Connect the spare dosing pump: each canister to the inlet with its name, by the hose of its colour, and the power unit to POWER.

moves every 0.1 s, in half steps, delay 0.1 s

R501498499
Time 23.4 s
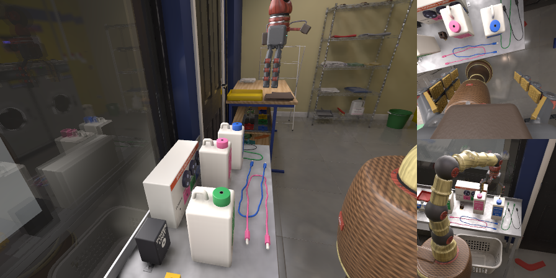C526 R555536428500600500542500591132e626431358

R488506495500498500500
R466522490500496500500
R440540486500494500500
R418556480500492500500
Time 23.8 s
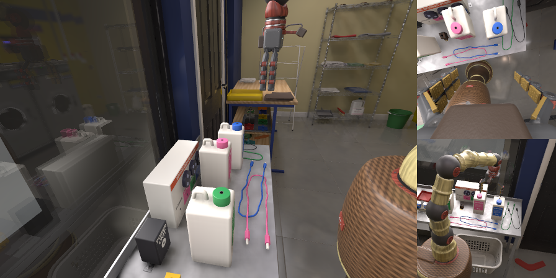C526 R550539427500600500540500592132e624432360

R408562476500490500500
R407564474501490501500
R408562476500488503500
R410562477500488503500
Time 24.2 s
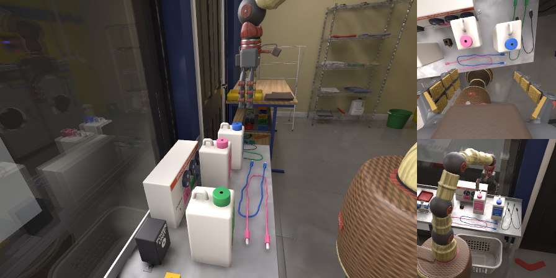C526 R531552422501600500534500594132e611436367

R410562477500490503500
R410562477500490503500
R418556480500490503500
R428546483500492503500
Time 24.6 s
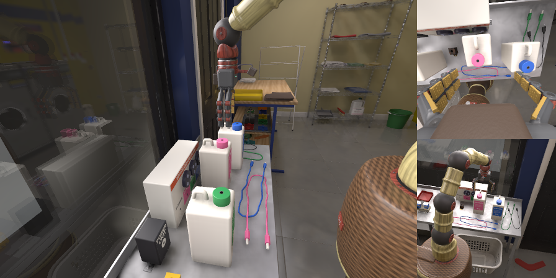C526 R510567417501600500526500597132e591446373

R447534487500494503500
R463524490500496503500
R480512495
R493504499500498503500
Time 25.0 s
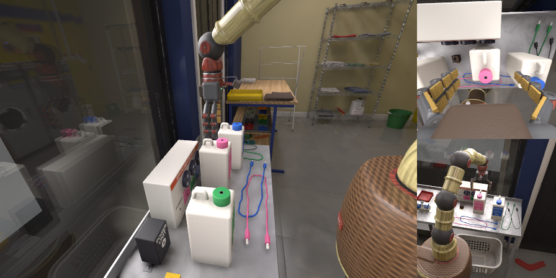C526 R502573415501600500523500597132e584450374

hold
hold
hold
hold
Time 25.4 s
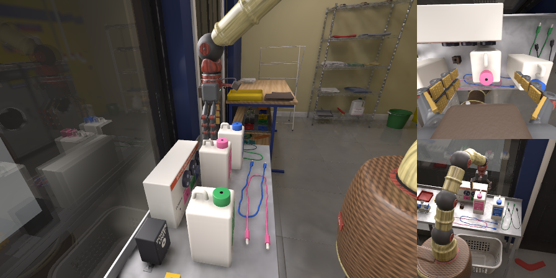C526 R501574415500600500522500597132e583451374

hold
R504494501
hold
R504494501
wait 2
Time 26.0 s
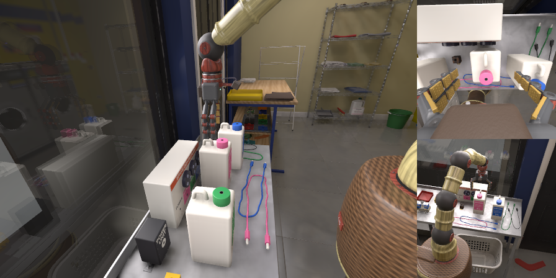C526 R501573415500600500522500597132e584450374

R506522500500502500500
R508550497500504500500
R510572495
R506574497
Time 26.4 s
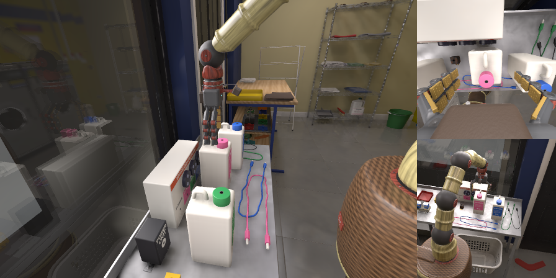C526 R502580415500600500524500597132e582452375

R504576498
R503572500
R503562500
R503548500
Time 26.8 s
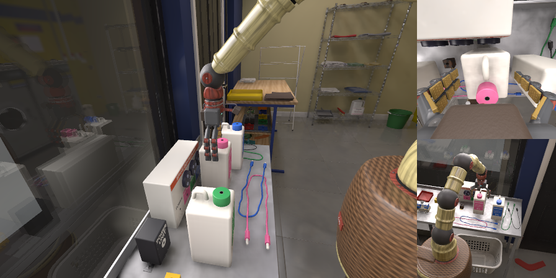C526 R502598414501600500524500597132e575460378

R503524500
hold
hold
hold
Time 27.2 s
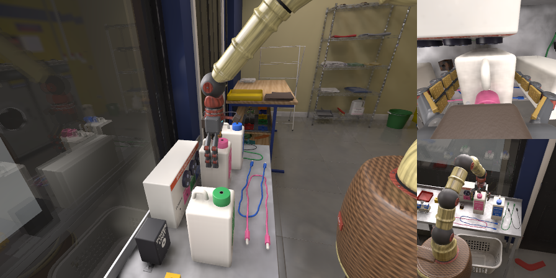C526 R502601414500600500524500597132e574461379

R503496500500502500460
R501498501500502500460
R501498501500500500460
hold
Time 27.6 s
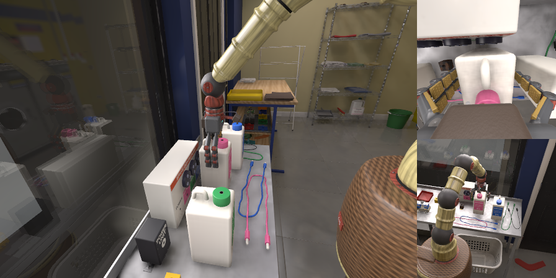C526 R502601414500600500525500597132e573462379

hold
hold
R503496500499500501465
hold
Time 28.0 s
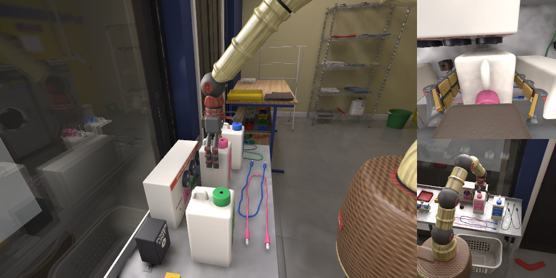C526 R502601414500600500525500597109e574461379

hold
hold
hold
hold
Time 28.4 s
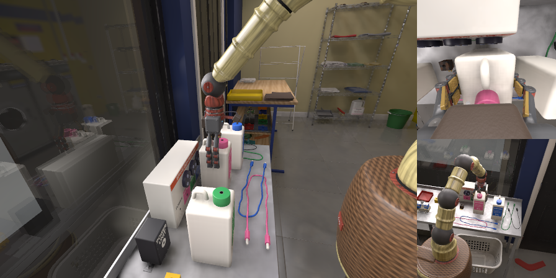C526 R502601414500600500525500597097e574461379

hold
R503496500500500500490
hold
hold
hold
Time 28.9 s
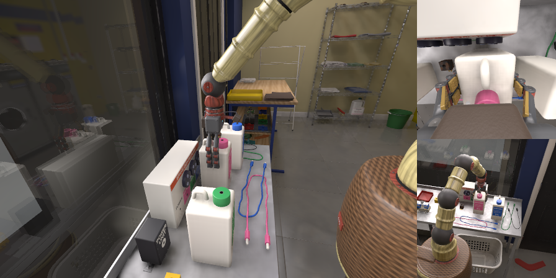C526 R502601414500600500525500597097e574461379

hold
hold
hold
R503486500
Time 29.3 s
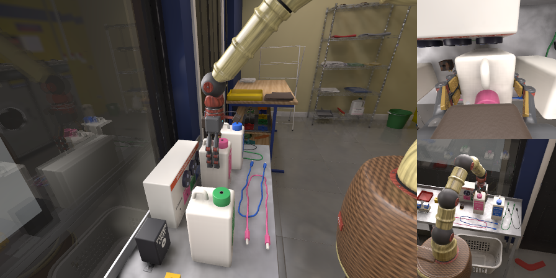C526 R502601414500600500524500597097e574461379

R504474501500502500500
R511464499500508500500
R520454499501516501500
R530460497501526501500
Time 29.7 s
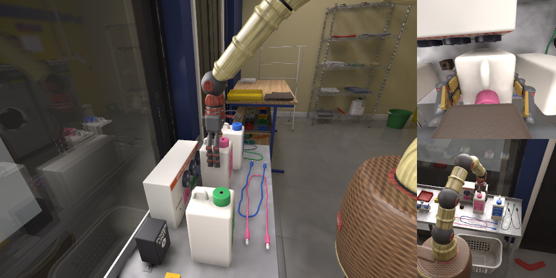C526 R504599414500600500530500595097e577459378

R535460497501534501500
R535470500500538500500
R529476504500538500500
R523486505500536500500
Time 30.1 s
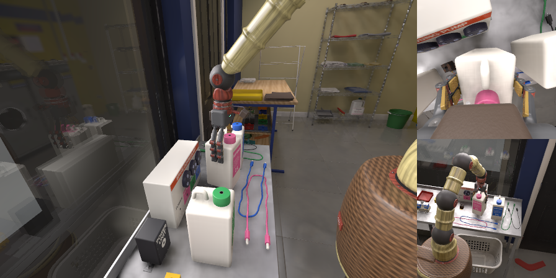C526 R510595414500600500551500586097e581455376

R514488505500536500500
R510484504501538501500
R511484502500538500500
R513484504499536501500
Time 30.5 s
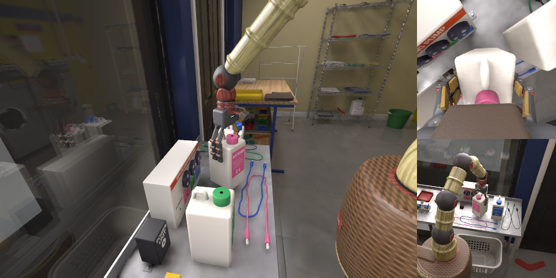C526 R513596414500600500573499569097e582455377

R512484505499536501500
R512484508501538501500
R510482507503538500500
R509482505500536500500
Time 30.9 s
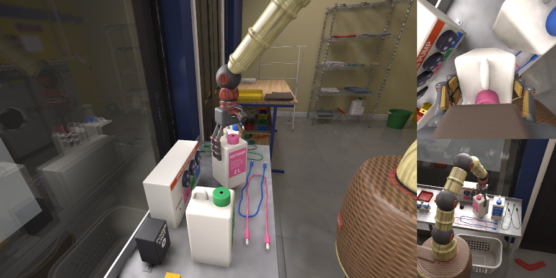C526 R515596416500600500590500543097e584454377

R509484505500536500500
R509484508500538500500
R509484511501538501500
R511482515500538503500
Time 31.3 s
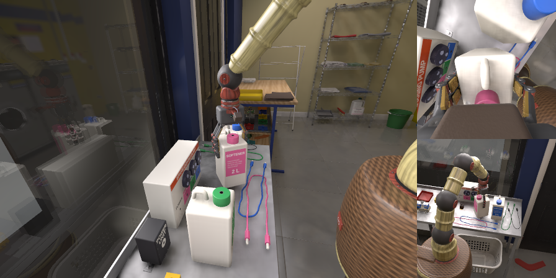C526 R517596417501600500598499521097e584454378

R512484522501538501500
R512486525500538500500
R510490525500534500500
R507500520500522500500
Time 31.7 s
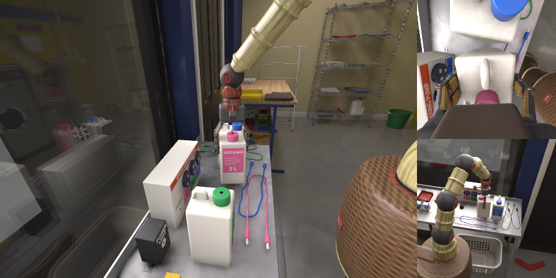C526 R518596422500600500600500493097e585454380

R506510511500510500500
R503516503
R501514499
R501500499
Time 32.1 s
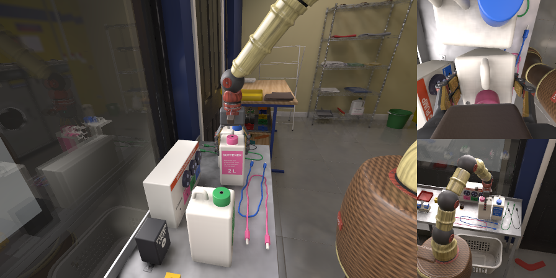C526 R519601424500600500599500486097e583457383

hold
hold
R503500497
R503504497
R503506497
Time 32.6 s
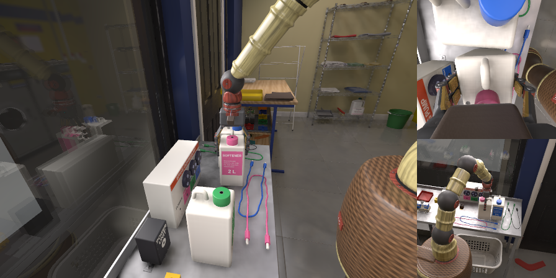C526 R519601424500600500599500486097e583457383

hold
hold
R500486500500498500500
hold
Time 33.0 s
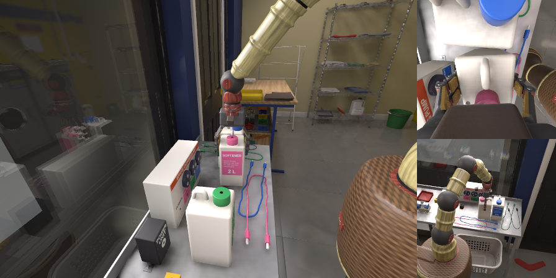C526 R519601424500600500599500486097e582458383

hold
hold
hold
R504484498
hold
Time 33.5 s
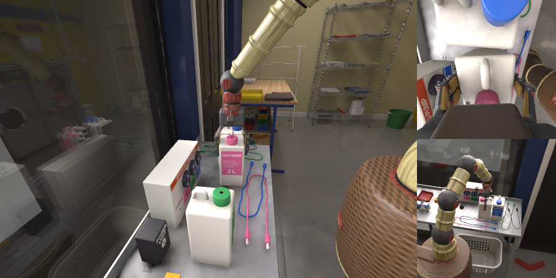C526 R519601424500600500599500487097e583457383

hold
hold
hold
R501484499500498500500
hold
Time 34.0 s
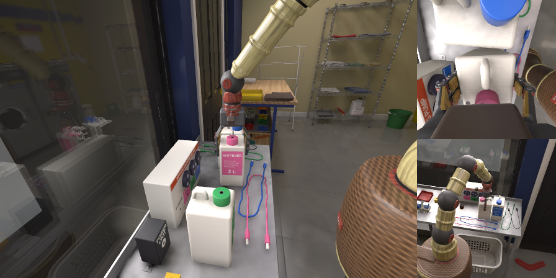C526 R519601424500600500599500487097e583457383

hold
R503496500500502500527
hold
hold
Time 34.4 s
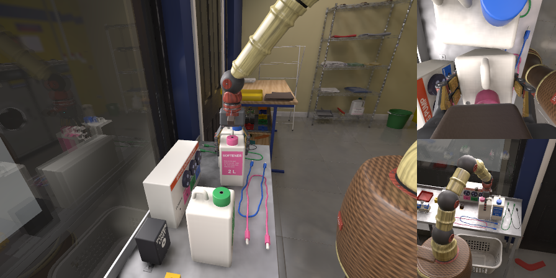C526 R519601424500600500599500487097e583457383

hold
hold
hold
hold
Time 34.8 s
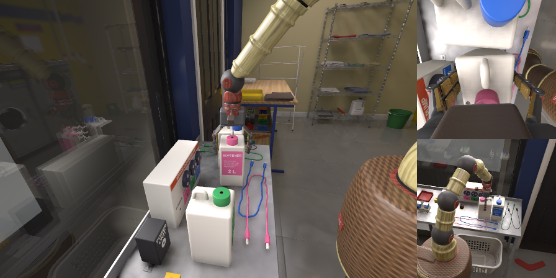C526 R519601424500600500599500487118e583457383

hold
hold
hold
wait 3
R503498497500504500500
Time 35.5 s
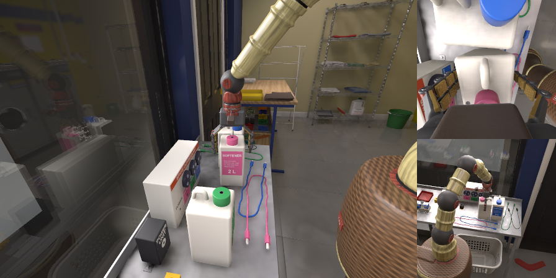C526 R519601424500600500599500487124e583457383

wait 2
R501496499
hold
R501492499
R501480499
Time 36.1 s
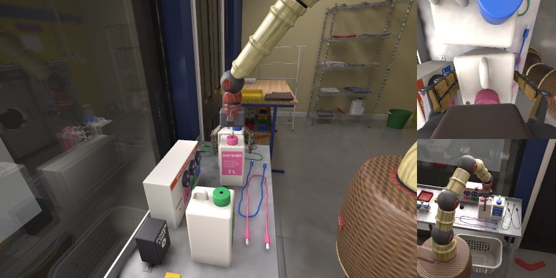C526 R519601424500600500599500485124e583457383

R501460499
R501430499
R503408500
R503398500500502500500
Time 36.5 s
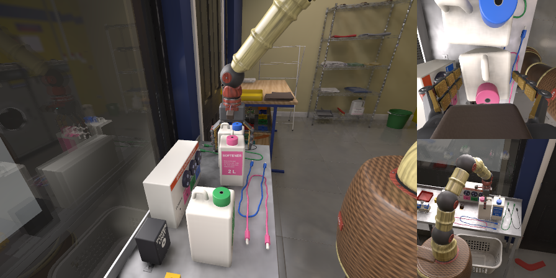C526 R519594424500600500599500485124e586454381

R513404501
R534420507504504501500
R563444514506506503460
R584472520510510504460
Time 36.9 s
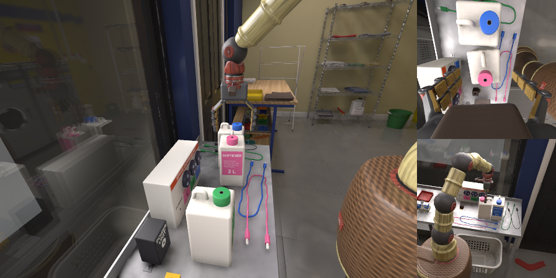C526 R523574425499600502599502483124e599444374

R597494524512512505460
R597504524512512505500
R597508524513512504500
R596512525513512504460
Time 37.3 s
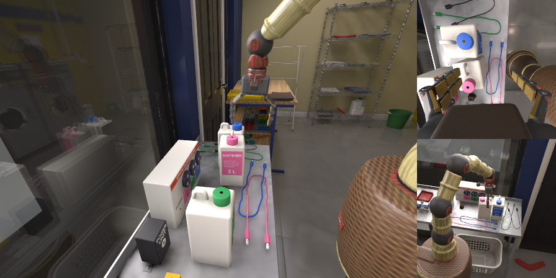C526 R542572430495599510597508475120e612439369

R588526526513512504460
R566550525511510502460
R538574524508508500460
R504588520506506500460
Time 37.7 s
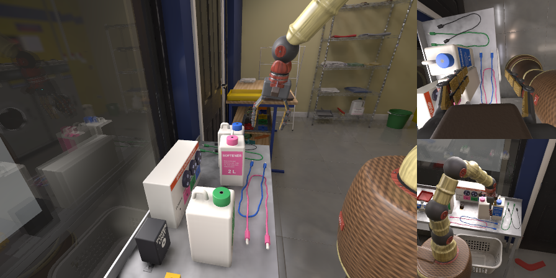C526 R558580435493598518594513469086e615440370

R478590515504504501460
R465592509504504501460
R464590507506504503465
R464590507506504503500
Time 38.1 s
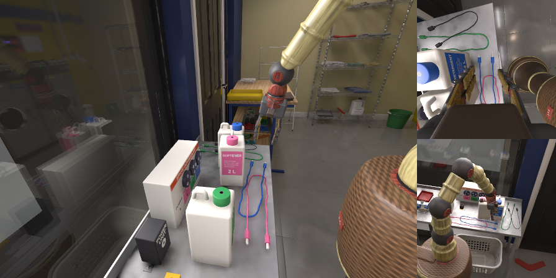C526 R553599438493598521593514466049e603449380

R466588510
R474584511503502503500
R481576512
R488560510
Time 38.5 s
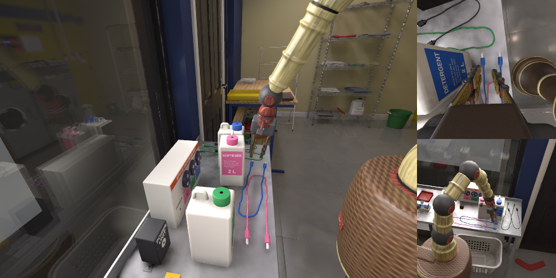C526 R547617440493597523592515464028e593462388

R495542509
R499520504
R501506499
hold
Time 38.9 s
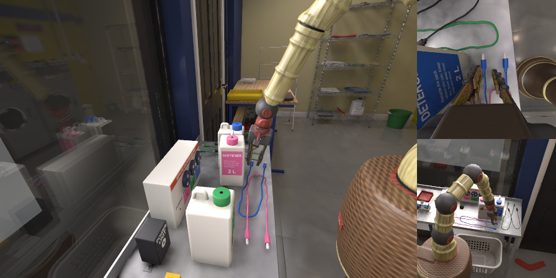C526 R546625442493597523592516464028e591466390

hold
hold
hold
hold
R499496499
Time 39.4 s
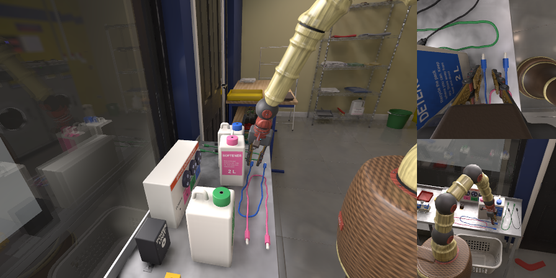C526 R546625442492597523592516464028e591467390

hold
hold
hold
R503498500
R501502501501498499500
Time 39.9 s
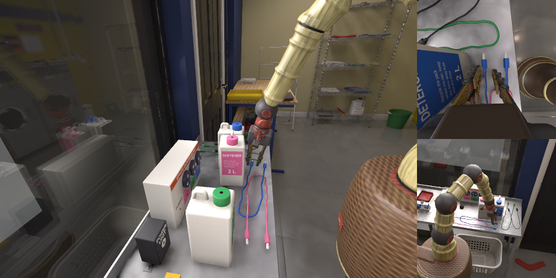C526 R546625442492597523592516464028e591467390

R499504504
R497504506500496500500
R499506507
R500508506
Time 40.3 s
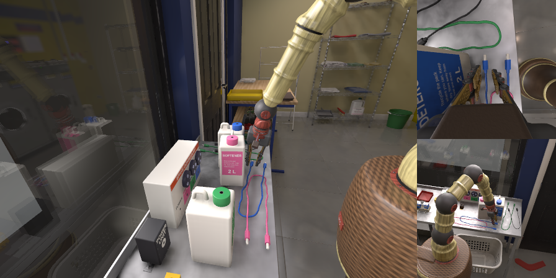C526 R545626443492597523593516466028e590468391

R500508503
R501506501
R501506501
R500508500
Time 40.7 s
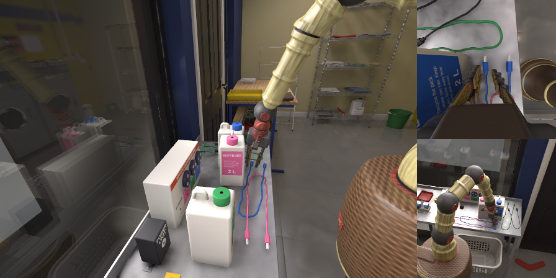C526 R545628444492597523593516466028e589469393

R500510500
R501510501
R501498499
hold
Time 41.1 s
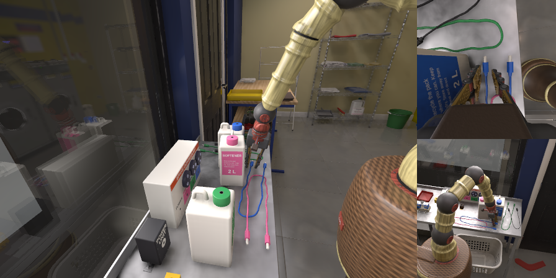C526 R545630444492597523593515466028e588471393

hold
hold
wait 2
R503498500500500500472
hold
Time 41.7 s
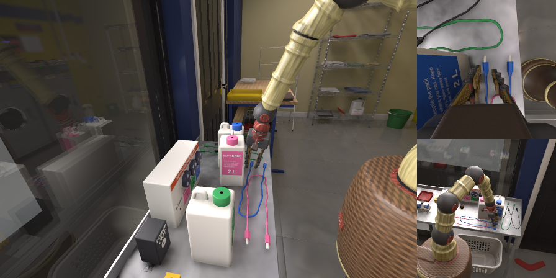C526 R545630444492597523593515466028e588471393

hold
hold
hold
hold
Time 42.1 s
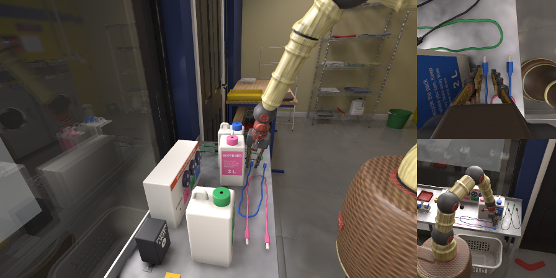C526 R545630444493597523593515466020e588471393

hold
hold
R501496499
hold
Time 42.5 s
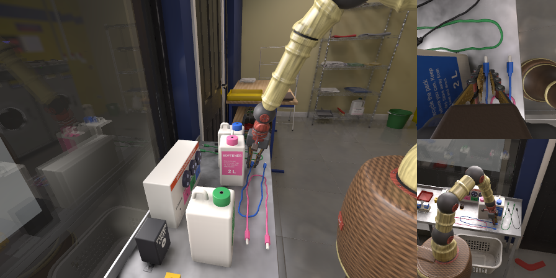C526 R545630444492597523593515466014e589471393

hold
hold
hold
hold
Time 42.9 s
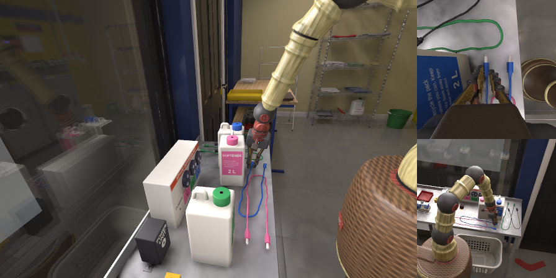C526 R545630444492597523593515466014e588471393

hold
hold
hold
R503496497
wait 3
R502470491500494497500
R506440484498486496500
